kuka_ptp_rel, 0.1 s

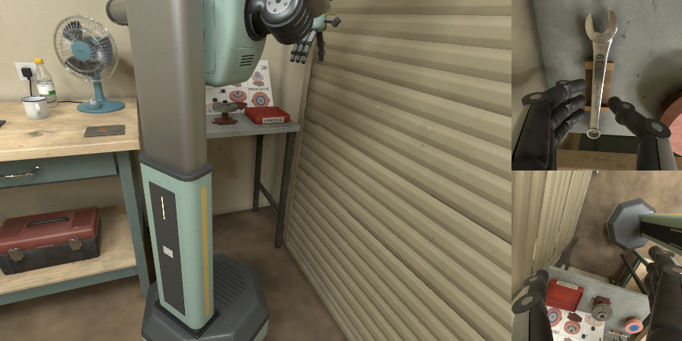R joints -29 142 56 132 -65 39 8, 383 -175 1216, -1 0 -100, -99 16 1, 126, tips 0 -75 145, 23 74 147, 0 74 147, -23 74 147. L joints 83 82 -105 79 -68 1 140, 414 636 909, 1 4 -100, -61 -79 -4, 27, tips 0 24 145, 23 -22 146, 0 -21 146, -23 -22 146. Torso joints 824. Base. Camera -644 -625 1326, 75 47 -46, 56 -83 6

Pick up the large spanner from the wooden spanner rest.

L: PTP_REL {A1 -1.07, A2 -0.58, A3 -0.30, A4 -0.68, A5 1.33, A6 0.27, A7 0.04}
L: GRIP(27.4)
